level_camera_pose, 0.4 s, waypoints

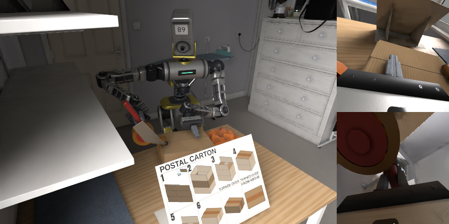R -146 474 884, 23 0 -97, 84 -50 20, 22. L 139 616 969, 23 32 -92, -97 -4 -26, 0. Base. Camera 1495, -1 44 90, 100 2 0
R464618471523500403584450520022 L535654492523532408403496474000 B500500500

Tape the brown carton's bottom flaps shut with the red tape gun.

R479619474525500403582446521000 L535654492523533408403497474000
